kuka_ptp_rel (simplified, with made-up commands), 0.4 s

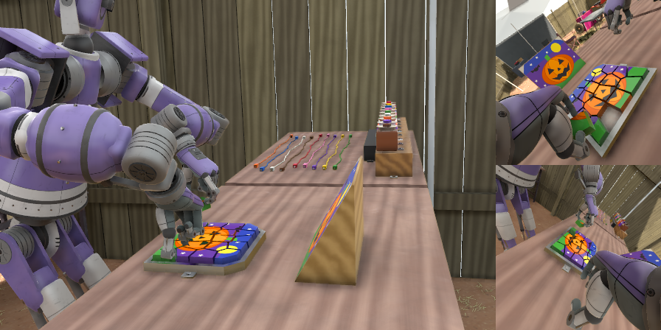R joints 83 69 -71 77 120 -77 -90, 447 -363 928, 0 0 -100, 1 100 0, 27, tips 16 18 106, 16 76 108, 6 43 74, -10 40 66. L joints 73 30 -81 132 22 -90 69, 362 -16 915, -1 -1 -100, -92 38 0, 19, tips 17 -23 107, 17 -68 108, 6 -44 63, -10 -42 56. Torso joints 468. Base. Camera 801 -1162 1252, -26 94 -20, 97 26 -6

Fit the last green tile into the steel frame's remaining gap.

R: PTP_REL {A1 0.51, A2 -0.07, A3 0.35, A4 -4.44, A5 0.54, A6 -2.92, A7 -3.34}
R: GRIP(26.9)
L: PTP_REL {A1 -3.62, A2 -15.22, A3 -2.82, A4 -9.54, A5 -8.27, A6 -15.69, A7 16.17}
L: GRIP(3.7)
